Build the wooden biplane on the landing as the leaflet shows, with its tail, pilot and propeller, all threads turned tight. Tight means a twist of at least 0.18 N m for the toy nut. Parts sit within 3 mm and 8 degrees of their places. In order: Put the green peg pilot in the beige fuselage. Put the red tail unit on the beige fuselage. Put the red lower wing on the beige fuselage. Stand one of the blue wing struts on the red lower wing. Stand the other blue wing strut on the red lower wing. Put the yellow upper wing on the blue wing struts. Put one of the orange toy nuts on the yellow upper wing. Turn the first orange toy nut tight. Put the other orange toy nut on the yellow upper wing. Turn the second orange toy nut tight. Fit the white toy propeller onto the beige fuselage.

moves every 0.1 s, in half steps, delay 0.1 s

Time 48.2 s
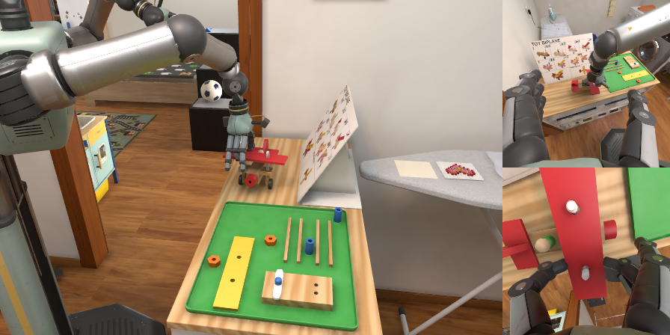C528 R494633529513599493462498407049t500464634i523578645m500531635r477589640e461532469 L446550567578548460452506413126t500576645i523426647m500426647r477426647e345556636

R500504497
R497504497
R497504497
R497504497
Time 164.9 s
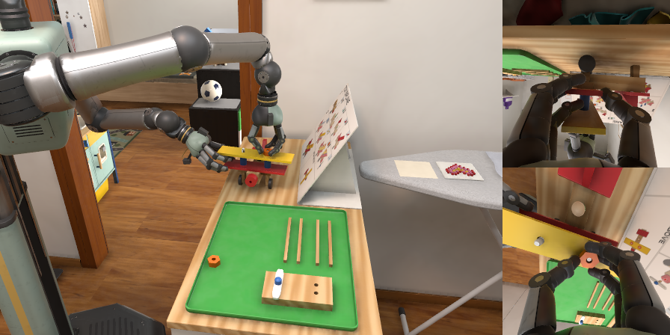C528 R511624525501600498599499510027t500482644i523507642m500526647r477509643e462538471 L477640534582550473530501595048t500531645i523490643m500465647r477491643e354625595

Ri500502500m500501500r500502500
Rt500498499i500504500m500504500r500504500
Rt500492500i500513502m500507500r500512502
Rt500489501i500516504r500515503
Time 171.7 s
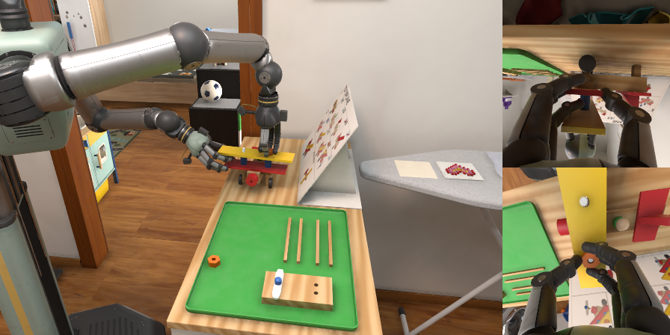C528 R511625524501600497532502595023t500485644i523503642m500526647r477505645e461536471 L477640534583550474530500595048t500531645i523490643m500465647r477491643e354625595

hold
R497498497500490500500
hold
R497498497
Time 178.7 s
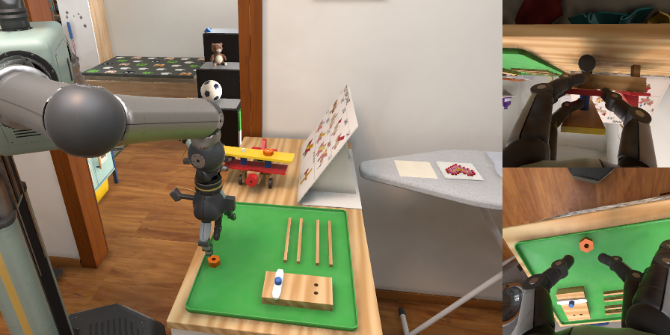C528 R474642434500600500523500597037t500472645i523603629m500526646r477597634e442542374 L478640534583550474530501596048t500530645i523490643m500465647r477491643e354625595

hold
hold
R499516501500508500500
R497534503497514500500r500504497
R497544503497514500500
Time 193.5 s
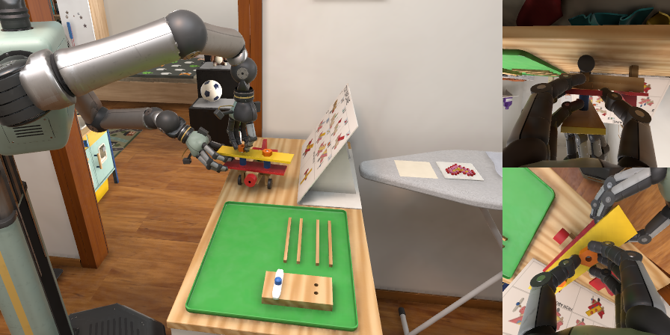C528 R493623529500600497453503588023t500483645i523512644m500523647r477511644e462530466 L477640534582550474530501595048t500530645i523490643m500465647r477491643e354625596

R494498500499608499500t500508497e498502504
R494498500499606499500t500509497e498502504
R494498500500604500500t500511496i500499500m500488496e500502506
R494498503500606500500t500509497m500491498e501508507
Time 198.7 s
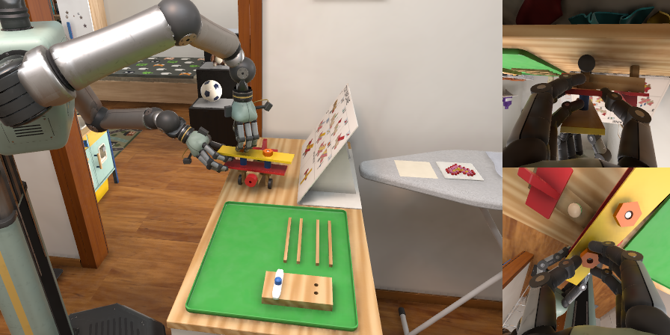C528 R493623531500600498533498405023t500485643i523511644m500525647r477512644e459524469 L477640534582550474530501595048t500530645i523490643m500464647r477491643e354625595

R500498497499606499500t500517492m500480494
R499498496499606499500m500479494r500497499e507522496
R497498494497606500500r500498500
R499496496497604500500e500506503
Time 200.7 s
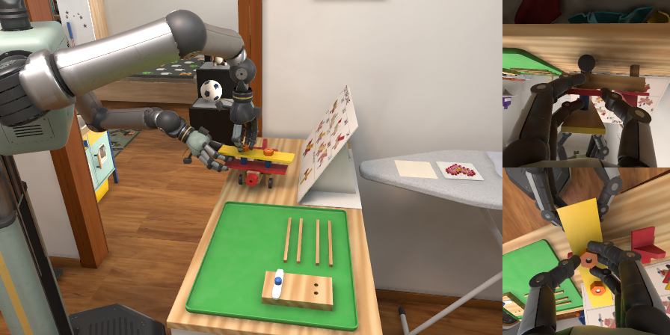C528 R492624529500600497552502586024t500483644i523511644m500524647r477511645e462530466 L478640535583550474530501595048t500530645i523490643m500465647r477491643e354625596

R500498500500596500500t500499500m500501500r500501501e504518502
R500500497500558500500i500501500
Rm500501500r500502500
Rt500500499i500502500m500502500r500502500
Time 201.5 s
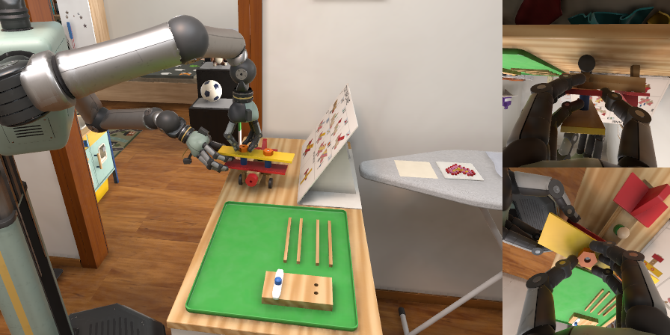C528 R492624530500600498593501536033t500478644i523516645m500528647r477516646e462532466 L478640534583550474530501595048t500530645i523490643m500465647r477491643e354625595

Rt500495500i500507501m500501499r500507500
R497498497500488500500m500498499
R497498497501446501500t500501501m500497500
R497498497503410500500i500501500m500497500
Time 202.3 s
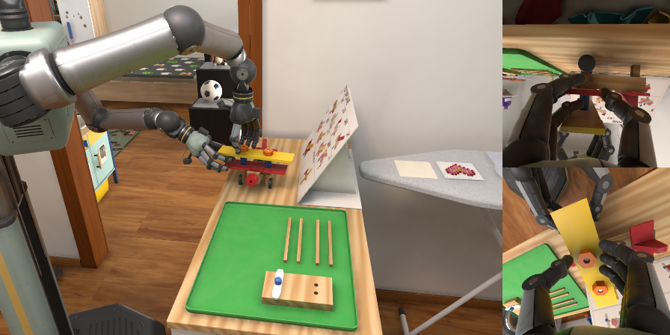C528 R492624530500600498542502591041t500470645i523527646m500529646r477528646e460527467 L477640534583550474530501595048t500530645i523490643m500465647r477491643e354625595

R500498497503392500500
R500498497501394501500
R499498499501394501500e494496511
R499498499503394500500e500502503
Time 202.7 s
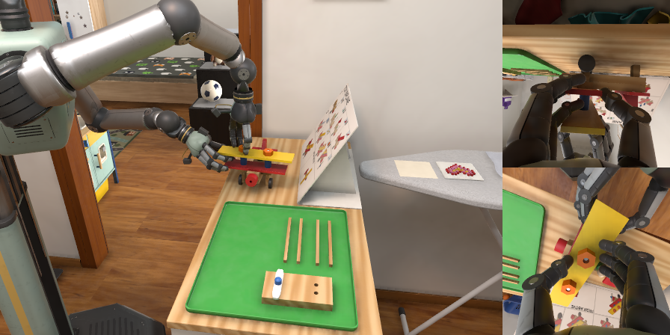C528 R493624530500600497463503593040t500471645i523528646m500528646r477528646e458522469 L477640534583550474530501595048t500530645i523490643m500465647r477491643e354625595

R499500499503396500500e498502504
R500498497503396500500e498502504
R499498499503392500500e500504506
R497498500503392500500e500504506
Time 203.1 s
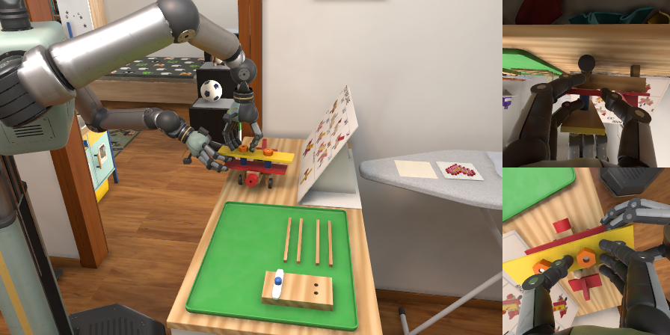C528 R493624530500600497408501539040t500471645i523528646m500528646r477528646e458522470 L477640534583550474530501595048t500530645i523490643m500465647r477491643e354625595

R497500500503396500500e498502507
R497498500503394500500e498504507
R499498499503394500500e501508504
R499498499503394500500e501508504
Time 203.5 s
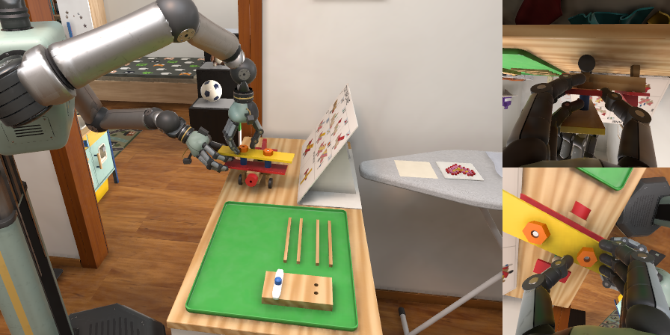C528 R493624530500600498408499460040t500471645i523528646m500528646r477528646e457522470 L477640534583550474530501595048t500530645i523490643m500465647r477491643e354625595

R497498500503392500500e500504506
R496498498503394500500e498502507
R496498498501394501500e497502506
R494498497501394501500e500504506
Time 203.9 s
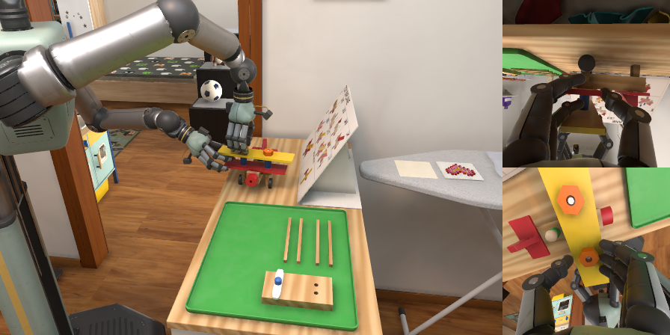C528 R493624531500600498465498406040t500471645i523528646m500528646r477528646e458522470 L477640534583550474530501595048t500530645i523490643m500465647r477491643e354625595

R497498497503394500500e500502503
R497500497503394500500t500503499i500498500m500498500r500498500e499500501
R496500496503392500500t500507499i500495500m500494500r500495500e498500504
R496498496503410500500t500510499i500491500m500491500r500492500
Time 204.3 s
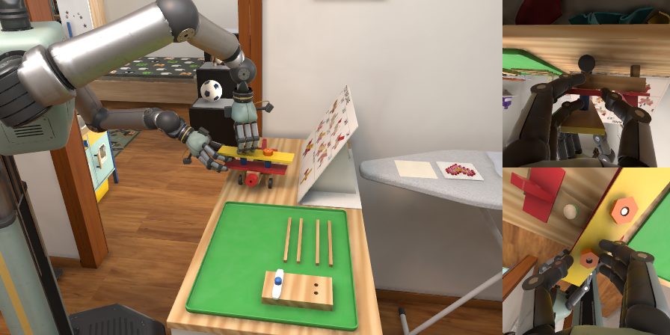C528 R493624531500600498544498410039t500471645i523527646m500528646r477527646e457522470 L477640534583550474530501595048t500530645i523490643m500465647r477491643e354625595

R497498497501450501500t500507500i500493500m500499500
Rt500504499i500500499m500498499r500500499
R499498499500498500500t500509496i500498499m500495498r500498499
Rt500517492i500494497m500489496r500494497
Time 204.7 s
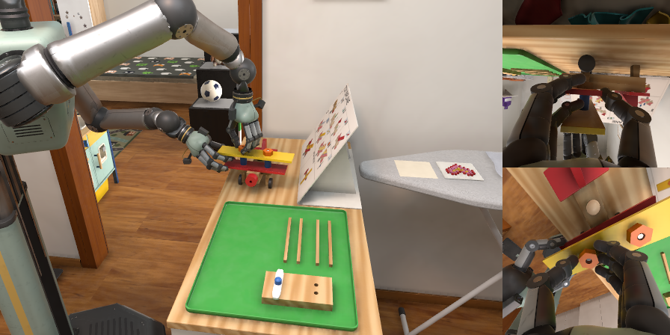C528 R492624530500600497577499437029t500479644i523520646m500526647r477521646e456520471 L477640534583550474530501595048t500530645i523490643m500465647r477491643e354625595

Rt500515493m500490497
R499498496500514500500t500514495i500492499m500487497r500492499 Lm500528493
R500496497500554500500m500485497
R502496496499590499500t500513495i500496500m500484496r500496500
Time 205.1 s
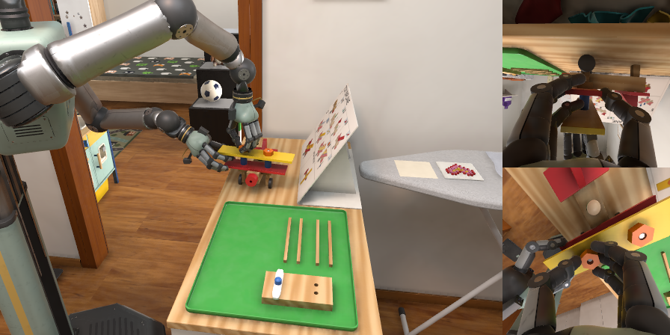C528 R492624531500600497575498434024t500484642i523514644m500526646r477515643e457520471 L478640534583550474530501595048t500530645i523490643m500464647r477491643e354625595

R502498496499606499500t500515494i500496499m500481495r500495499
R502498496499606499500t500516493
R502498496499608499500t500517493i500497499m500480495
R500496494497608500500r500496499
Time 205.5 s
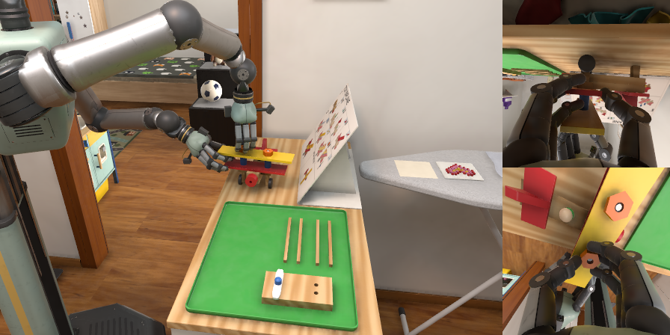C528 R493624531500600498513498401023t500484643i523510643m500525647r477512644e460526469 L477640534583550474530500595048t500530645i523490643m500464647r477491643e354625595

R499496496497606500500t500517493m500479494
R499498496499608499500i500498499m500478493e504516502
R497498497499606499500e500504503
R497496497499606499500e500504503
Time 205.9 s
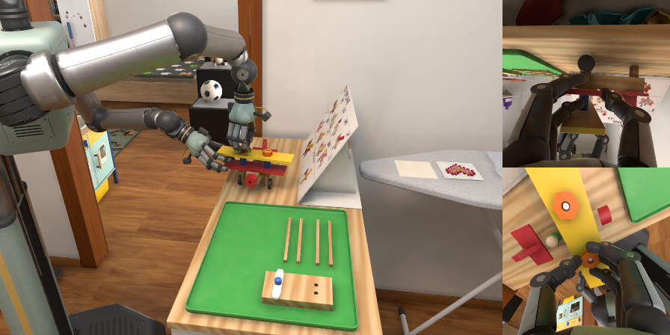C528 R493625530500600497436498423023t500485643i523508643m500526647r477511644e462531468 L477641534582550474530500595048t500530645i523490643m500464647r477490643e354625596

R497496497500604500500e500502503
R497498497500606500500e498498504
R496498498499608499500t500515494i500501501r500498500e498502504
R496496498497606500500r500499500e498504504
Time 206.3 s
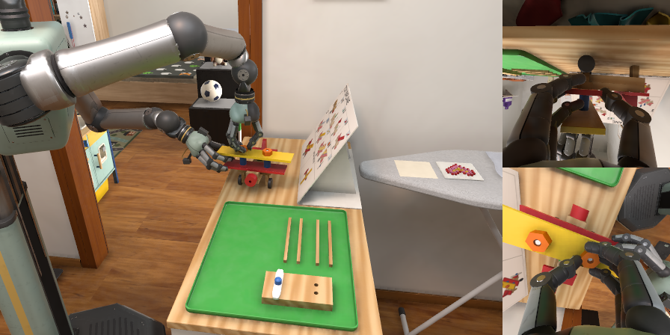C528 R494625530500600498400500492023t500485643i523507642m500526647r477510644e462531467 L477641534582550474530501595048t500530645i523490643m500464647r477491643e353625596

R496498498497606500500m500479494e497500506
R494498500499604499500t500514495e500504506
R494498500499606499500t500513495i500501501m500481495r500501500e500504503
R494500500499606499500t500512495i500502501m500484496e498500504
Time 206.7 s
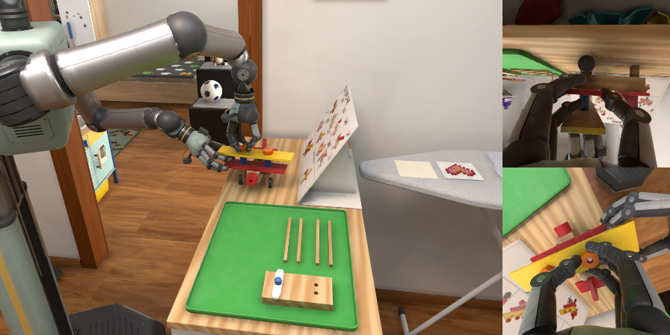C528 R493624529500600497425502566023t500484644i523508643m500525648r477510644e462531467 L477640535582550474530501595048t500530645i523490643m500464647r477491643e354625596

R496498501499606499500t500511496i500502501m500485496r500502501e498502504
R497498503500604500500t500510496i500502501r500503501e500506506
R497500503500604500500t500509497i500502501e498502507
R497500503499606499500t500509497i500502501m500486496e498504507
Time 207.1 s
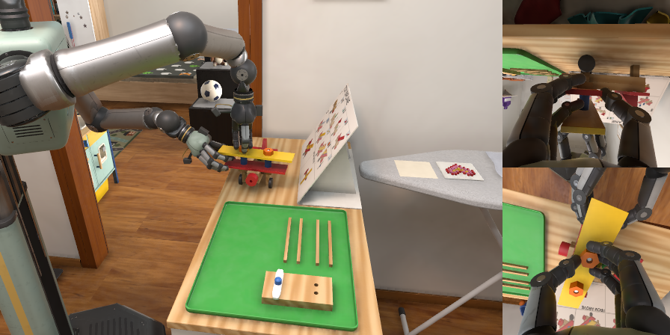C528 R493624529500600497496503600024t500483644i523510644m500525648r477511644e462531466 L478640535583550474530501596048t500530645i523490643m500465647r477491643e354625596

R497500503499606499500t500509497e498504507
R499500501499608499500t500506498i500501500m500491498e500506506
R500500500499606499500t500502500i500499500m500498500r500499500
R500500500499594499500t500500499i500499500m500501500r500500499e501510504
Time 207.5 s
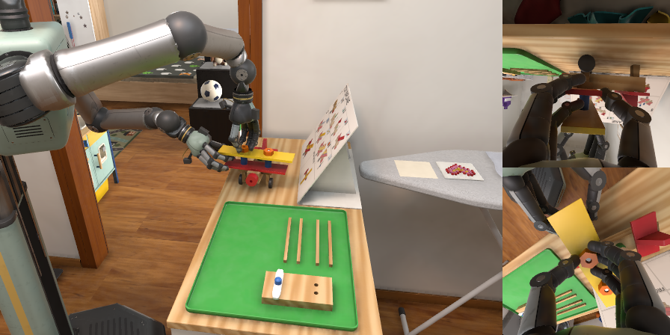C528 R492624530500600497569502573024t500482645i523511645m500524648r477513645e462531467 L478640535583550474530501596048t500530645i523490643m500464647r477491643e354625596

R500500497499552499500t500500499i500500499m500501500r500501500
R500500497500518500500t500500499i500501500m500502500
R499500499i500502500r500502501
Rt500498500i500505501m500504500r500504501
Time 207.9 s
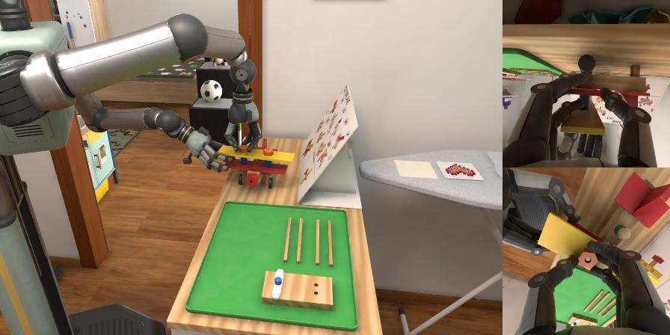C528 R492625530500600497593501536028t500479645i523511644m500525648r477513645e462532467 L478640534583550474530501595048t500530645i523490643m500464647r477491643e354625595

Rt500493500i500512501m500506499r500510501
Rt500490500i500514501m500506499r500512501
Rt500490499i500512501m500503499r500510501
Rt500495500m500500499r500507501
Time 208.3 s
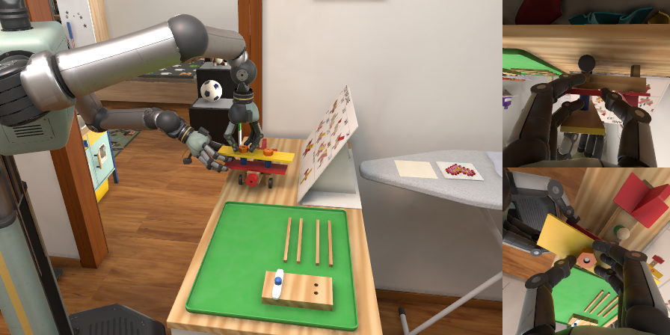C528 R492625530499600498593501536039t500474645i523521646m500530647r477521646e462532467 L478640534583550474530501595048t500530645i523490643m500464647r477490643e354625595

R497498497500482500500t500499500m500498500
R497498497501442499500t500501500m500497500e493482510
R497498497503408500500
R499498496503394500500 L497498497
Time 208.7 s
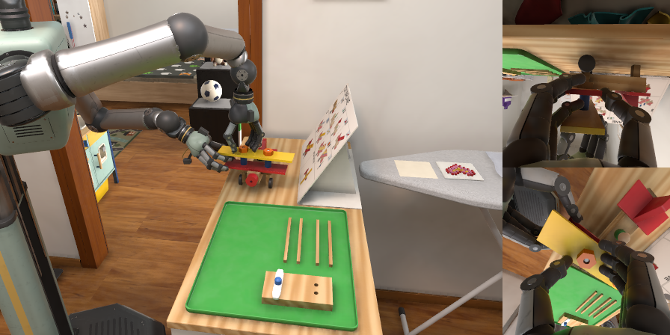C528 R492625530500600498585501553043t500469645i523527646m500530647r477527647e462530467 L478640534583550474530501595048t500530645i523490643m500464647r477490643e354625595

R499498496503394500500e487476512
R499498496501394501500
R499498499503396500500
R499498499503394500500e494492508
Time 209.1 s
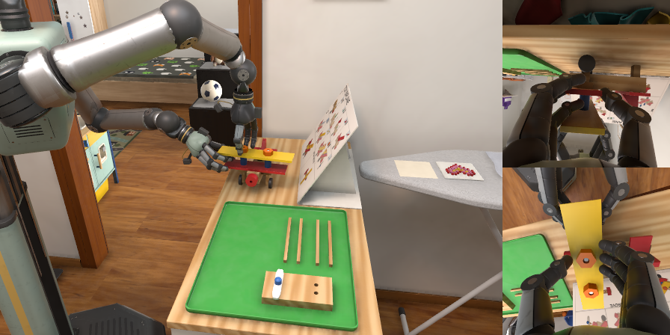C528 R493625530500600497520503598041t500470645i523527646m500528647r477528647e459524469 L477640534583550474530501595048t500530645i523490643m500464647r477490643e354626595

R500498497503394500500e498502507
R500498497503396500500e501506504
R500498497503396500500e500504506
R500498497501396501500e498504507
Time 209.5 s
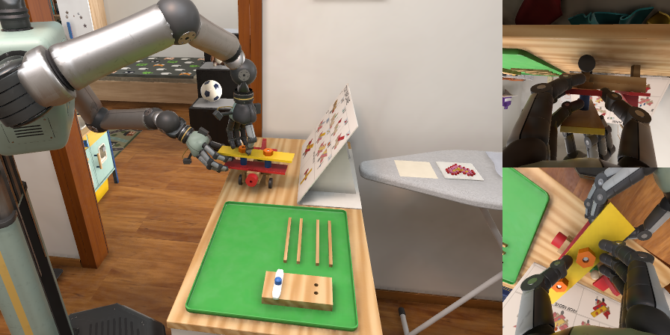C528 R493625530500600498443502582041t500470645i523527646m500528647r477528647e458523469 L477640534583550474530501595048t500530645i523490643m500464647r477490643e354625595

R499498499501392501500e497502508
R497500500503392500500e498502507
R497500500503392500500e498504504
R499498499503394500500e501508504
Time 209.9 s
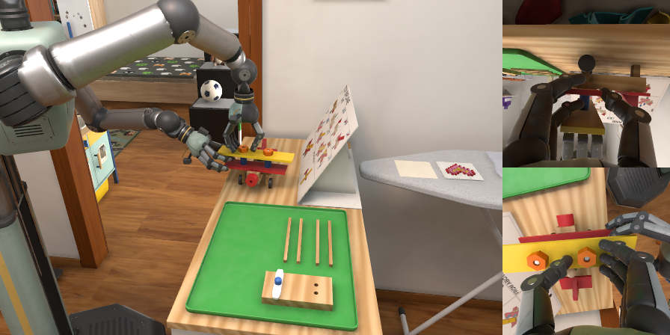C528 R493625530500600497401501517041t500470645i523527646m500528647r477528647e458522470 L477640534583550474530501595048t500530645i523490643m500464647r477490643e354625595

R499496499503396500500e500504506
R497498500503392500500e498502504
R496500498503394500500e500504506
R496498498503394500500e500502503
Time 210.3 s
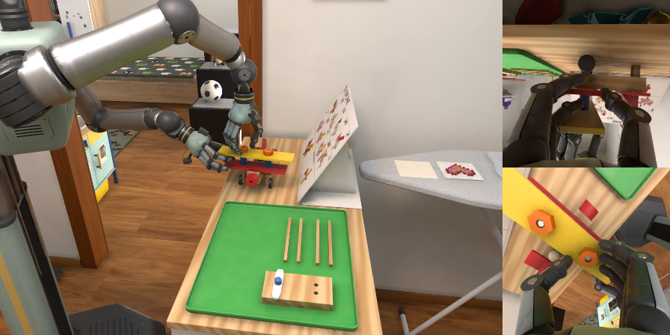C528 R493625531500600498420499440041t500470645i523527646m500528647r477528647e458523470 L477640534583550474530501595048t500530645i523490643m500464647r477490643e354625595

R496498498503396500500e498500504
R497498497503396500500e498502507
R497498497501394501500e498504507
R497498497501392501500e500506503
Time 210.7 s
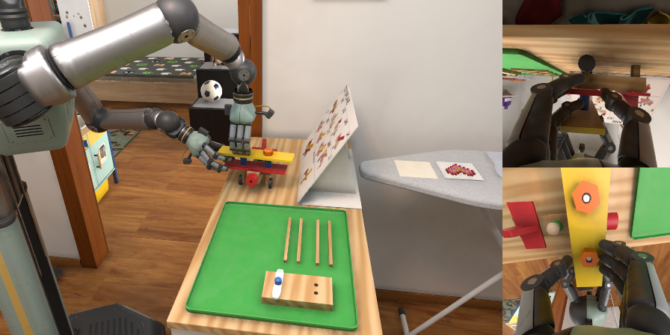C528 R493625531500600498487498401041t500470645i523527646m500528647r477528647e457522470 L477640534583550474530501595048t500530645i523490643m500464647r477490643e354625595

R496498496503394500500t500502500i500498500m500497500r500497500e500502503
R496498496503396500500t500506500i500494500m500493500r500493500e499498501
R497498497503410500500t500509500i500491500m500490500r500490500
R497500497501452501500t500511500i500489500m500500499r500489500
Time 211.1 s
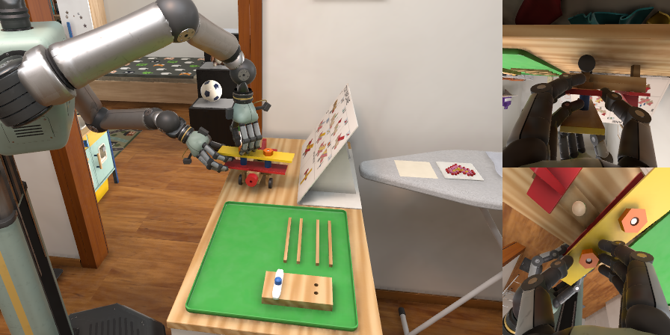C528 R493625531500600498563498422038t500471645i523526646m500527647r477525647e457522470 L477640534583550474530501595048t500530645i523490643m500464647r477490643e354625595

Rt500512500i500489500m500502499r500489500
Rt500510500i500496500r500494500
Rt500499500i500495500m500501500r500495500
Rt500503499i500499500m500496500r500498499
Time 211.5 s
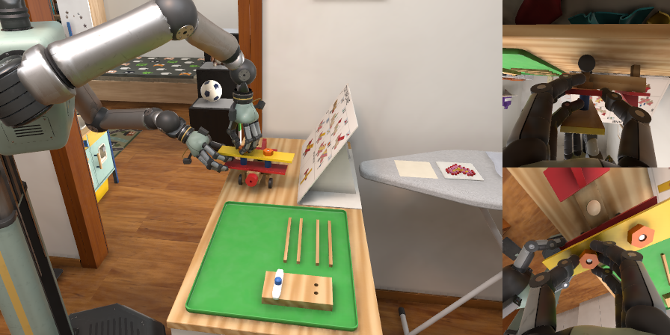C528 R492625531500600498578499437028t500482645i523514646m500527646r477514647e457521471 L477640534583550474530501595048t500530645i523490643m500464647r477490643e354625595

R500498497500516500500t500512495i500495498m500492499r500494497
R500498497499554499500t500521490i500492496m500489497r500490495
R500498497499586499500t500520491m500489497r500491496
R503498497499600499500t500520491i500493498m500485496r500492498
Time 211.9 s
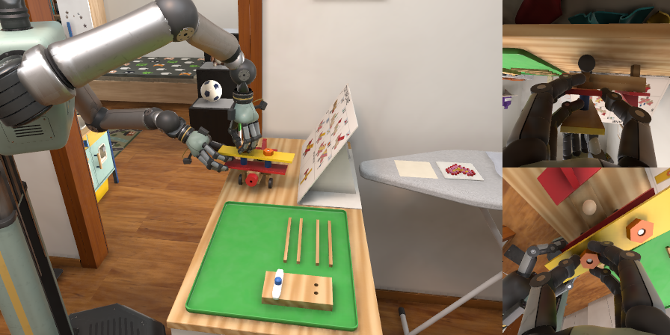C528 R492625531500600498565498424025t500484644i523510645m500526647r477510645e457522471 L478640534583550474530501595048t500530645i523490643m500464647r477490643e354625595

R503498494499600499500t500519491m500482495r500496500
R503498494499602499500t500519491i500497499m500480494r500499500
R500498494497600500500t500519491i500498499m500479494
R500496494497600500500
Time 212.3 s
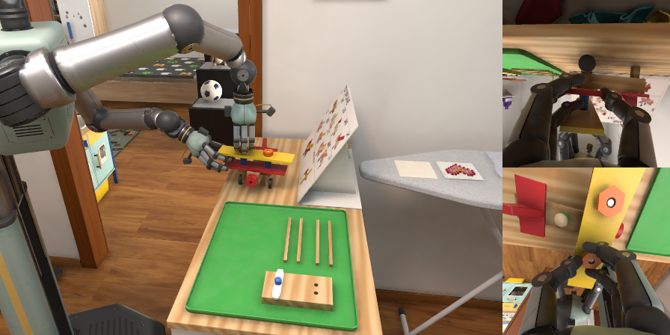C528 R493625531500600498496498400024t500486644i523503643m500528647r477504644e460528468 L477640534583550474530500595048t500530645i523490643m500464647r477490643e354625595

R499496496499600499500r500500501e504514499
R497496497499600499500e501508501
R497496497499600499500e499500501 Lm500529493r500502499
R497496497500598500500e498498504
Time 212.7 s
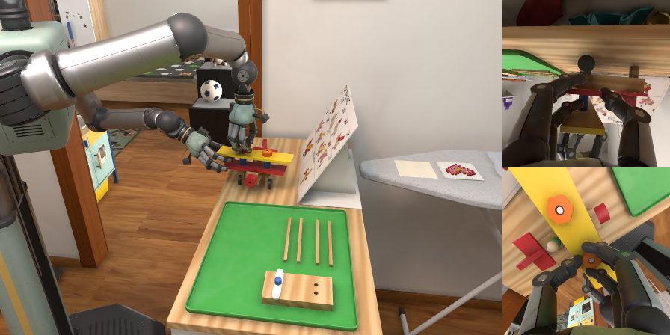C528 R494625530500600497428498431024t500487644i523502642m500528647r477504644e462532468 L477641534582550474530500595048t500530645i523490643m500464647r477490643e353625596

R496494498500600500500i500499500m500478493e500500503
R496496498499600499500e498502504
R494496497499600499500e498500504
R494496500499600499500e498502504
